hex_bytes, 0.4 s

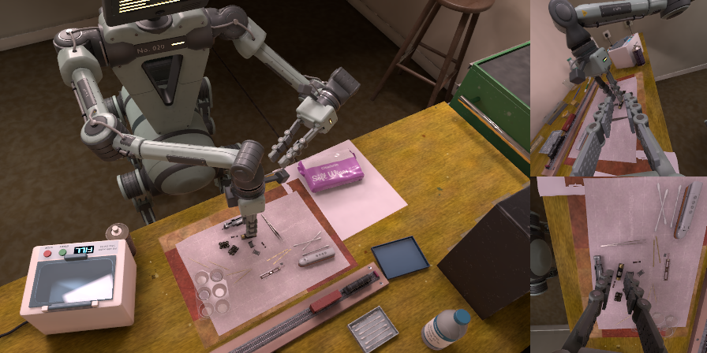R 24 858 484, 5 100 1, 27 0 -96, 22. L 92 763 614, -62 34 -71, -66 26 70, 22. Camera 916, 6 81 59, 100 -7 0

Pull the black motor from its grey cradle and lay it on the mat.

7B98268DD800800801CF68018018027FF800800CFF
